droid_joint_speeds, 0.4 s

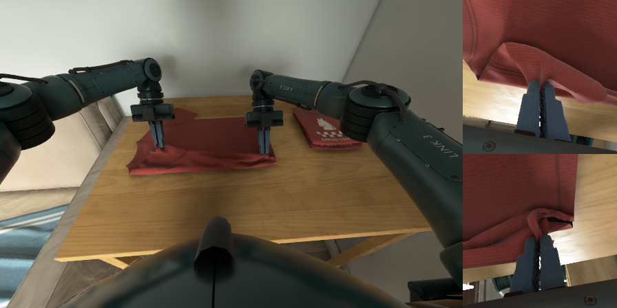R joints 86 12 -101 44 -64 112 -147, 489 -136 44, -62 -1 -79, 1 -100 0, 4. L joints 91 20 -103 48 113 -107 29, 521 195 64, -48 -1 -88, 1 -100 0, 4. Torso joints 262. Base. Head -4 47. Camera 109 -5 440, 68 -5 -73, -7 -100 0

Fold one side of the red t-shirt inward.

[-0.03, -0.07, -0.02, -0.19, -0.04, 0.02, -0.12, 0.94, -0.05, -0.09, 0.00, -0.16, -0.09, 0.11, -0.08, 1.00, 0.000, 0.000, 0.000, 0.000, 0.00, 0.00]
